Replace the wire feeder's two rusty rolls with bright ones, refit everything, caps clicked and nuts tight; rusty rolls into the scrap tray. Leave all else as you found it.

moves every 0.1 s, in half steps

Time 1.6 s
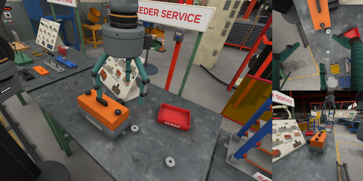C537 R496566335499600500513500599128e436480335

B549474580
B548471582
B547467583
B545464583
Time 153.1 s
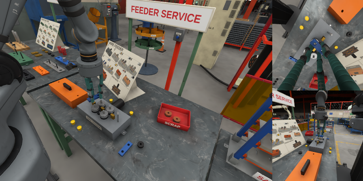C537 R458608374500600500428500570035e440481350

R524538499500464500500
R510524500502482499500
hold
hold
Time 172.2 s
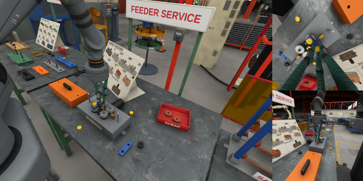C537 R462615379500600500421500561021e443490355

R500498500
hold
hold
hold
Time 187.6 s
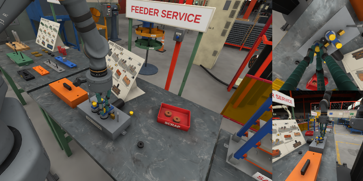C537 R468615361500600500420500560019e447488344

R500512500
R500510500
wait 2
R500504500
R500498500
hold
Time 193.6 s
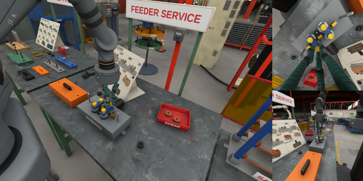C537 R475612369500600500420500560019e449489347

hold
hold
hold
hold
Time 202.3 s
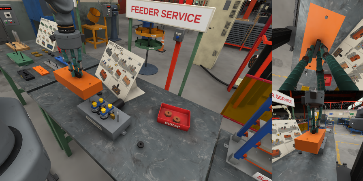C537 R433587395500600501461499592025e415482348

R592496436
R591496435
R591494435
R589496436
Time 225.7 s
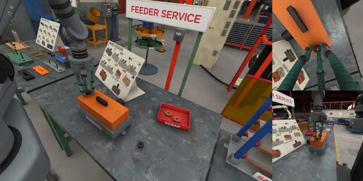C537 R444609386500600500469500405038e432485358

R502502499500384500500
R500500500500400500481
R500498500500482500500
R500500500500570500500e489506496
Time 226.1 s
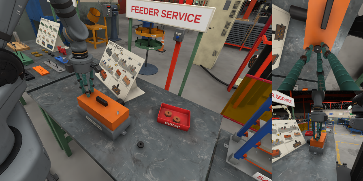C537 R444609386500600500531500405035e433484358

R500500500500612500500
R500500500500620500500
R500500500500618503500
R500500500501618502500
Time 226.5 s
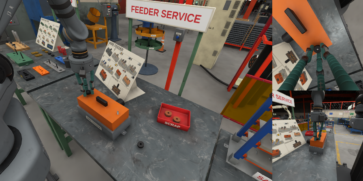C537 R444609386500600500443500418028e431485357

R500500500500618500500
R500500500501618502500
R500500500501618502500e490508490
R500500500501618502500
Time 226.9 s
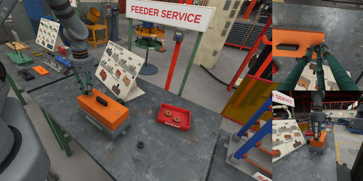C537 R444609386500600500400500494028e429487356

R500500500501618502500
R500500500501618502500
R500500500501618502500
R500500500501618502500
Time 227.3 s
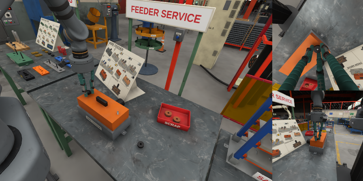C537 R444610386500600500433500574028e428488355

R500500500501616502500
R500500500501618502500
R500500500502618499500e490506490
R500500500502618499500
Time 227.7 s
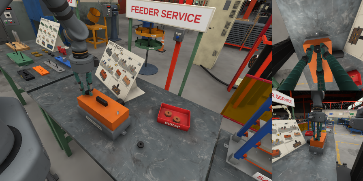C537 R444610386500600499516500599028e427489354

R500500500501618502500
R500500500501618502500
R500500500502618499500
R500500500500618500500e490510490
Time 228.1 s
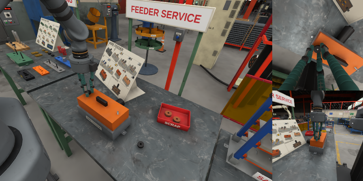C537 R444610386500600500587500549028e426490353

R500500500500618500500
R500500500500610500500
R500500500500568500500
hold
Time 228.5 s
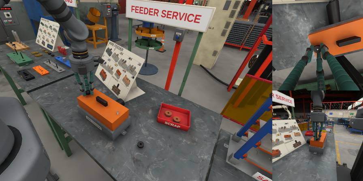C537 R444610386500600500597500478028e425492352

hold
hold
R500500500502450499510
R500500500502400499500
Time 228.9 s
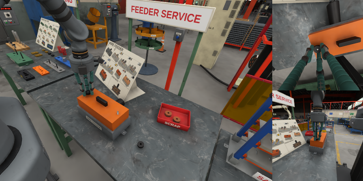C537 R444610386500600500600500491029e425491352

R500500500500384500500
R500500500500382500500
R500500500500382500500
R500500500500382500500
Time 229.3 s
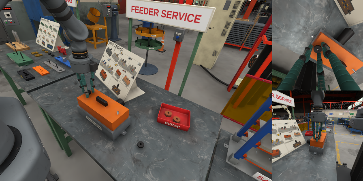C537 R444610386500600500577500564038e426490353

R499500498500382500500
R500500500500382500500e503496500
R500500500499384498500
R500500500499382498500
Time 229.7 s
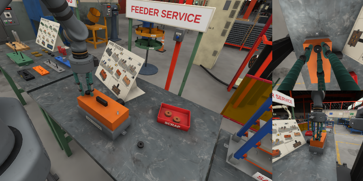C537 R444610386500600500487500599038e427489354

R500500500500382500500
R501500502500384500500
R500500500500382500500
R500500500500382500500
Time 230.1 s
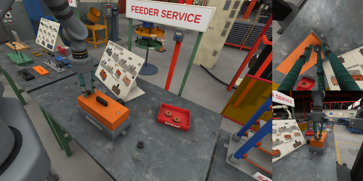C537 R444610386500600501414500551038e428487355

R500500500498384501500e505498504
R500500500497382500500
R499500498499382498500
R500500500500382500500
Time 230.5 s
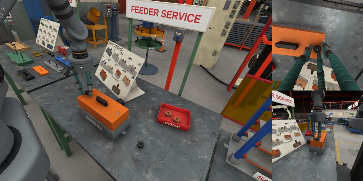C537 R443610386500600500406500465038e429486356

R503500500500382500500
R502500499500384500500
R500500500500384500500
R500502500500382500500
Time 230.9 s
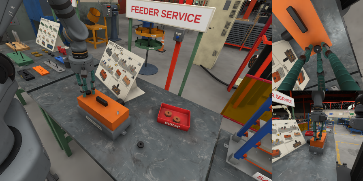C537 R444609386500600500468500405038e432485358

R500502500499382498500e502498503
R500500500499398498481
R497498500500482500500
R500500500501572502500
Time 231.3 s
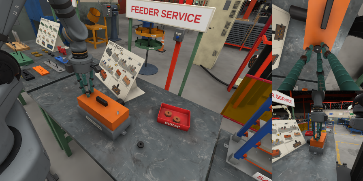C537 R444610386500600500525500403031e433484358

R500500500501610502500
R500500500498618501500
R500500500498620501500
R500500500501618502500
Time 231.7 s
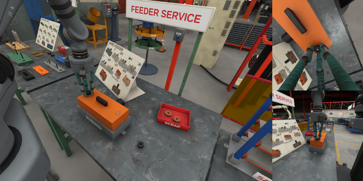C537 R444610386500600500443500418027e431485358

R500500500501618502500
R500500500501618502500e490508490
R500500500501618502500
R500500500501618502500
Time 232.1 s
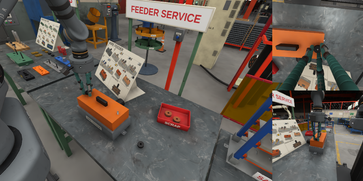C537 R444610386500600499400500494027e429487356

R500500500503618500500
R500500500503618500500
R500500500503618500500
R500500500503618500500
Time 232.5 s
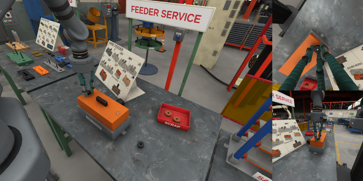C537 R444610386500600500433500574027e428488355

R500500500501618502500
R500500500501616502500e492510489
R500500500502618499500
R500500500502618499500
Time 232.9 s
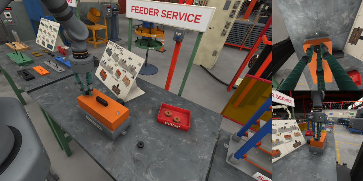C537 R444610386500600500516500599027e426490354

R500500500501618502500
R500500500501618502500
R500500500500618500500
R500500500500618500500
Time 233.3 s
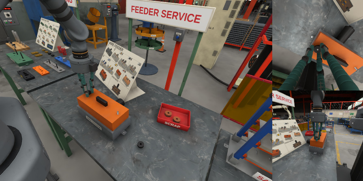C537 R444610386500600499587500550027e426491353

R500500500503618500500
R500500500502610499500
R500500500500568500500
R500500500500524500500
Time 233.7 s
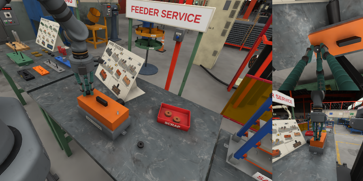C537 R444610386500600500598500478027e425491352

hold
hold
R500500500500450500511
R500500500500402500500e500500500
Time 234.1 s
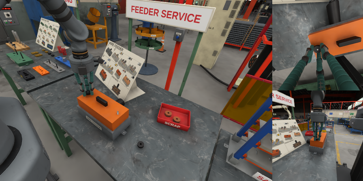C537 R444610386500600500600500491028e425491352

R500500500500388500500
R499500498502386499500
R500500500500386500500
R501500502500388500500
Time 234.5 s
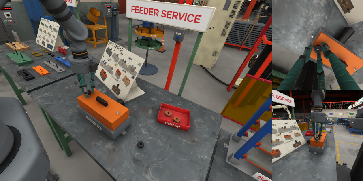C537 R444610386500600500572500570038e426490353

R501500502500388500500
R499500498500386500500
R500500500500386500500
R500500500500388500500e503498500
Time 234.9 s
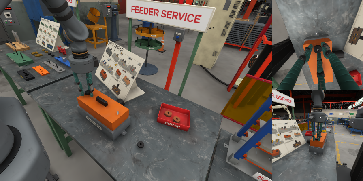C537 R444610386500600500494500600038e427489354

R500500500500386500500
R499500498500386500500
R500500500500388500500
R503500500500388500500
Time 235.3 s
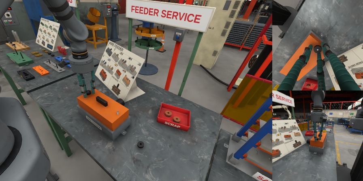C537 R444610386500600500420500560038e428488355

R501500502499386498500
R500500500499386498500
R499500498500386500500
R500500500500388500500
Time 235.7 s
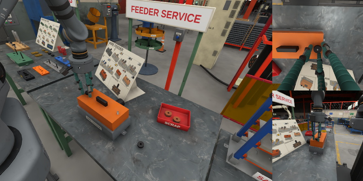C537 R444610386500600500402500478038e430486356

R500500500500388500500e505498504
R500500500500388500500
R500500500499388498500
R500500500499386498500
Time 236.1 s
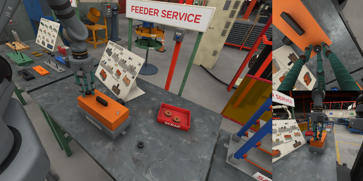C537 R444610386500600500453501412038e431485357

R500502500500386500500
R500502500500388500500
R500500500499388498500
R500500500499394498473e502498503
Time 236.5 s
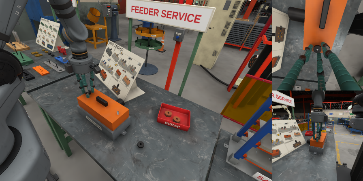C537 R444610386500600500526500403038e433484359

R500500500498434501500
R500500500498478501500
hold
hold
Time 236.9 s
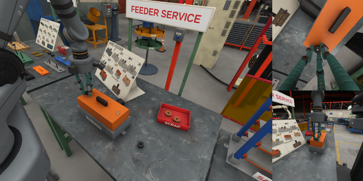C537 R444610386500600499562500422029e434484359

hold
hold
hold
hold
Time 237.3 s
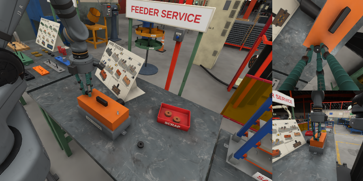C537 R444610386500600500562500421028e434484359

hold
R500500500501544502500
R500500500501590502500
R500500500500606500500
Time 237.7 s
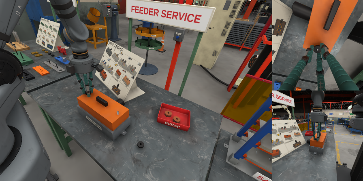C537 R444610386500600500533500406028e433485359

R500500500500608500500
R500500500501608502500
R500498500501606502500e489506488
R500498500500608500500
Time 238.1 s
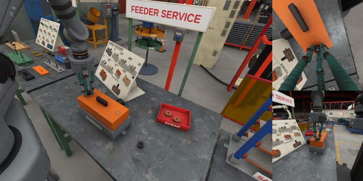C537 R444610386500600500454500411028e431486358

R500498500500608500500
R500498500501606502500
R500498500503606500500
R500498500500608500500
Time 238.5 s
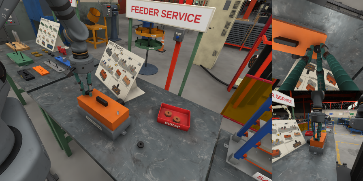C537 R444610386500600500404500473028e430487357

R500498500501608502500
R500498500503606500500
R500498500500608500500
R500498500500608500500
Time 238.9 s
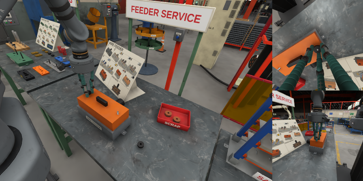C537 R444610386500600499415500552028e429488356

R500498500503606500500e490504487
R500498500503606500500
R500498500500608500500
R500498500500608500500
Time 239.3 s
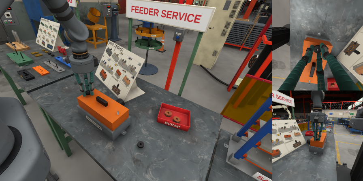C537 R444610386500600500479500598028e427489355

R500498500502608499500
R500498500502606499500
R500498500500602500500
R500498500501584502500
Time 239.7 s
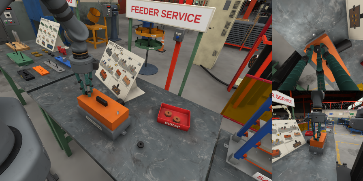C537 R444610386500600499556501583028e427490354

R500498500502562499500
R500498500502550499500e491506492
R500498500500550500500
R500498500500550500500
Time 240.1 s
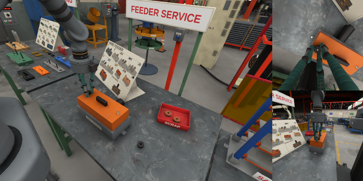C537 R444610386500600500585500552028e426491353

R500498500501550502500
R500498500501550502500
R500498500500550500500
R500498500500550500500
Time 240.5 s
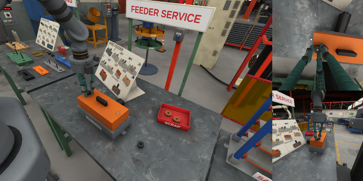C537 R444610386500600500598500518028e425492352

R500498500500550500500
R500498500500538500500
R500498500500526500500
R500498500500520500500
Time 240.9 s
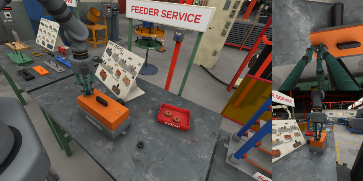C537 R444610386500600500600500491027e425492352

R500498500500520500500
R500500500500496500500
hold
hold
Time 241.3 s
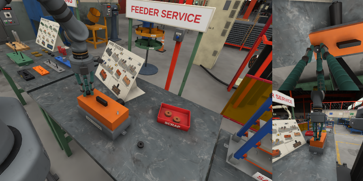C537 R444610386500600500599500488027e425492352

hold
hold
R500500500500496500515
hold
hold
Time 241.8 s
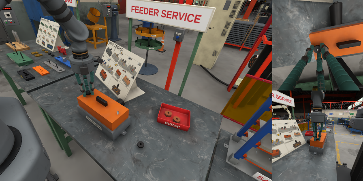C537 R444610386500600500599500490031e425492352

hold
hold
hold
R500490500500498500500
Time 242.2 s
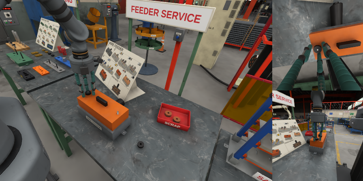C537 R444610386500600500600500490042e425492352

R499468498500494500500
R512454489500478500500
R539458471500450500500
R563472453500428500500
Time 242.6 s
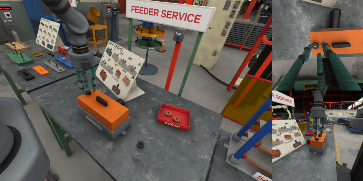C537 R447602383500600500599500510042e426486348

R577488443498416501500
R583496438497414500500
R583500438499414498500
R582500436500414500500
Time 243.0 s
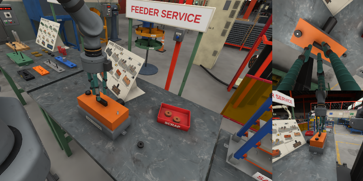C537 R465600370500600500574500568042e437483342

R582500436498412501500
R585502437499412498500e554502475
R583504438499414498500e554506475
R581510438499414498500e564510479
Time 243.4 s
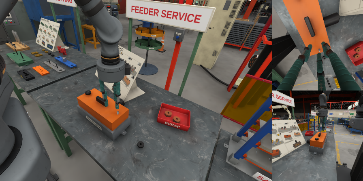C537 R483601356500600500517500599042e449483336

R580522440499412498500e568514481
R577538443499412498500e575524484
R569552446499414498500e575532484
R563564451499414498500e579542486
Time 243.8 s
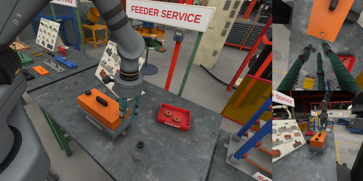C537 R500609344500600500453500588042e466488332

R559572456499412498500e578552487
R556572461499416498500
R547568463499422498500
R537562470499434498500
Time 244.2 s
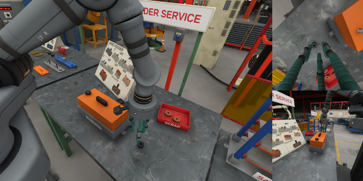C537 R511624335499600500410499543042e483499329

R522550483499454498500
R509534496500474497500
R500516500500488497500
hold
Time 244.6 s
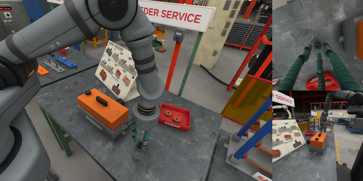C537 R514633333500600500402500520042e489505328

R500498500
hold
hold
R500514500
